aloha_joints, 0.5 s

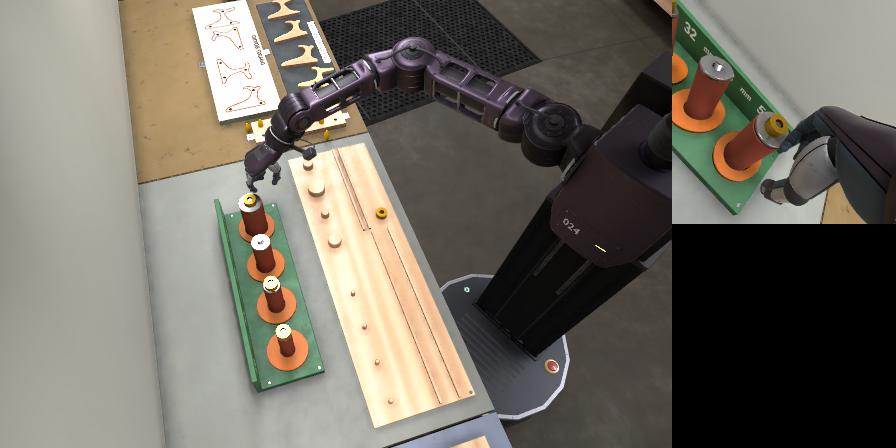R joints 68 88 -80 73 93 -40 -1, 451 -578 141, 2 0 -100, 97 -24 2, 23, tips 13 14 104, 13 63 105, 5 36 63, -9 34 55, -18 33 50. Torso joints 694. Base. Camera 761 18 1028, -35 -39 -85, -75 66 1
[1.187, 1.527, -1.390, 1.274, 1.630, -0.704, -0.020, 0.28, 0.013, 0.014, 0.104, 0.013, 0.063, 0.105, 0.005, 0.036, 0.063, -0.009, 0.034, 0.055, -0.018, 0.033, 0.050, 0.694, 0.000, 0.000, 0.000]

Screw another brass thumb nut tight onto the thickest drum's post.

[1.295, 1.404, -1.455, 1.246, 1.505, -0.744, 0.122, 0.30, 0.013, 0.014, 0.104, 0.013, 0.066, 0.105, 0.005, 0.037, 0.062, -0.009, 0.034, 0.055, -0.018, 0.033, 0.050, 0.694, 0.000, 0.000, 0.000]
